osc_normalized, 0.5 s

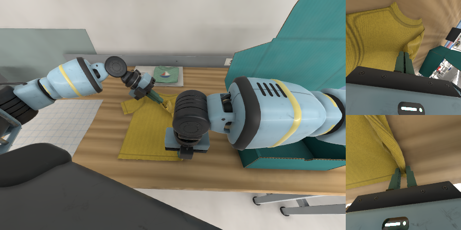R 376 45 15, 1 0 -100, 27 -96 0, 16. L 567 216 34, 19 -67 -72, 20 -69 70, 2. Base. Head 20 50. Camera 218 26 401, 61 22 -76, 34 -94 0

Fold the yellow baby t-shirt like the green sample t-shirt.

[-0.006, 0.021, 0.000, 0.006, 0.006, 0.002, 0.88, 0.000, 0.000, 0.000, 0.000, 0.000, 0.000, 1.00, 0.000, 0.000, 0.000, 0.000, 0.000]
